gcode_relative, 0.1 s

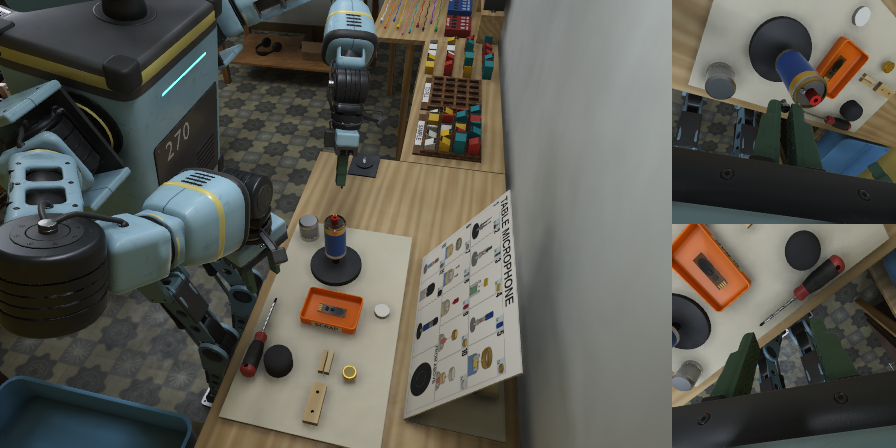R 311 -216 224, 1 0 -100, -43 -90 0, 50. L 390 80 238, -2 -34 -94, 31 -90 32, 8. Base. Camera 582 -687 889, -18 68 -71, 97 24 -2

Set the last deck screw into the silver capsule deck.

T1 G91 G1 X-0.2 Y-0.6 Z0.0 A-0.2 B0.2 C-0.2 S49.6
T2 G91 G1 X0.2 Y-8.2 Z-1.0 A2.1 B0.9 C6.3 S5.5
